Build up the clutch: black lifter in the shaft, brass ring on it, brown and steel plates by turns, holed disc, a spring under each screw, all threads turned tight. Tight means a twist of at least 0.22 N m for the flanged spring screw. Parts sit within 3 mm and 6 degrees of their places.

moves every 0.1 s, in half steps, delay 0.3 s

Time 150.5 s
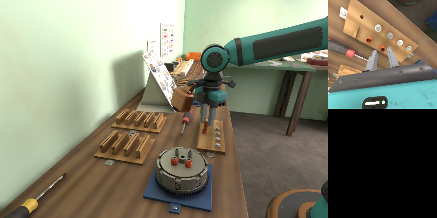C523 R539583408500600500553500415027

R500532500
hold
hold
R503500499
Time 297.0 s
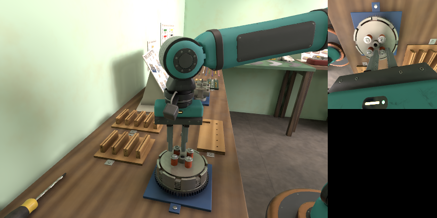C523 R509575356501600500400501491022

R502496501500364500500
R502496501500362500500
R502498501499362502500
R503496502499364502500
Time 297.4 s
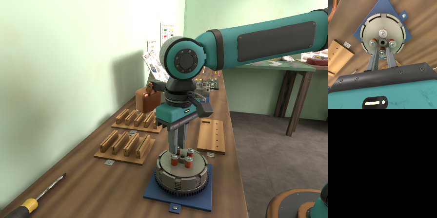C523 R509575356500600500440500420022

R503496502499364502500
R502496501500364500500
R502498501500364500500
R502498501500364500500
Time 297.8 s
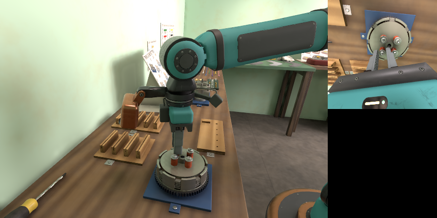C523 R509575356500600500519500402022

R503498502498364499500
R503496502498364499500
R502496501500364500500
R502496501500364500500
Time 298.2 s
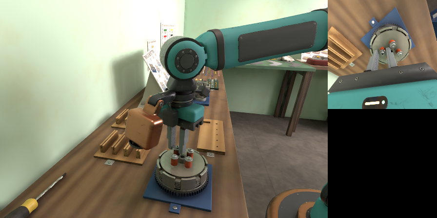C523 R509575356500600500585501448022

R502496501500362500500
R502498501501362498500
R502498501501364498500
R503498499500364500500
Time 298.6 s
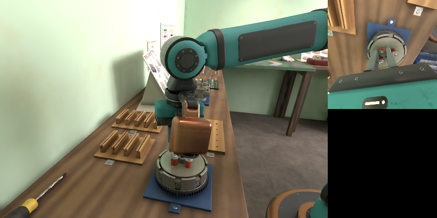C523 R509575356499600500596500528022

R502496501500372500500
R503496502500410500500
R503496502500454500500
hold
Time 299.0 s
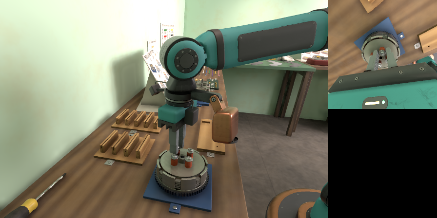C523 R509575356500600500544500590022

hold
hold
hold
R502498501500546500478
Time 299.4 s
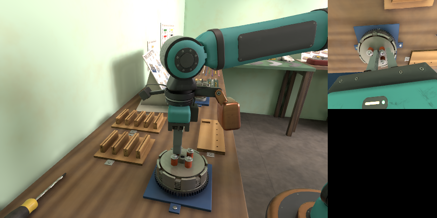C523 R509575356500600500505500600022

R502498501500592500500
R502498501500628500500
R502498501500636500500
R502498501500638500500
R502498501500638500500
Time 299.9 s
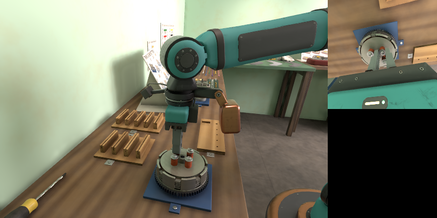C523 R509575355500600500527500596017

R502498501500638500500
R503498502500638500500
R503498502500636500500
R503498502500636500500
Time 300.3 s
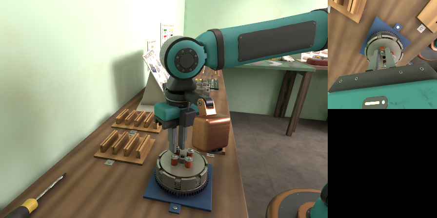C523 R509575355500600500590500544017

R503498502500636500500
R503498502500638500500
R503498502500638500500
R503498502500636500500
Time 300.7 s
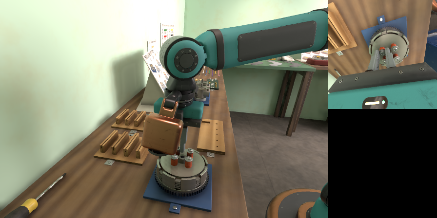C523 R509575355500600500593500463017

R503498502500636500500
R503498502500636500500
R503498502500638500500
R503498502500638500500
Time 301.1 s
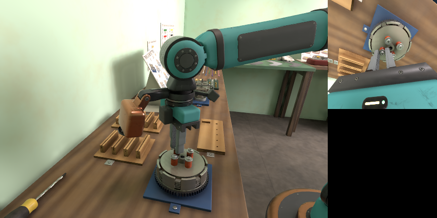C523 R509575355500600500535500406017

R503498502500638500500
R503498502500636500500
R503498502500636500500
R503498502500636500500
